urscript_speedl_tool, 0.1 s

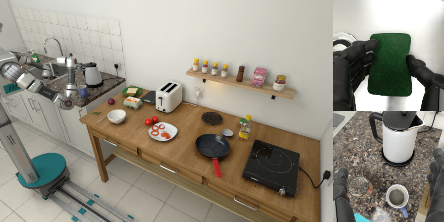R -806 761 1782, 3 58 82, 100 0 -4, 126, tips 0 -76 145, 23 74 147, 0 74 147, -23 74 147. L -1283 1179 2291, 17 78 60, 89 14 -43, 47, tips 0 35 145, 23 -24 147, 0 -29 147, -23 -30 147. Base. Camera 1948, 0 57 82, 100 1 0

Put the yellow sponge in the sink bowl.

speedl(in_tool([0.000, 0.000, 0.000, 0.00, 0.00, 0.00]), a=5) # right
rq_move(0) # right
set_thumb([0.000, 0.000, 0.000]) # right
set_index([0.000, 0.000, 0.000]) # right
set_middle([0.000, 0.000, 0.000]) # right
set_ring([0.000, 0.000, 0.000]) # right
speedl(in_tool([0.000, 0.000, 0.000, 0.00, 0.00, 0.00]), a=5) # left
rq_move(125) # left
set_thumb([0.000, 0.150, 0.020]) # left
set_index([0.000, -0.170, 0.020]) # left
set_middle([0.000, -0.160, 0.020]) # left
set_ring([0.000, -0.160, 0.020]) # left
set_base([0.000, 0.000, 0.00])
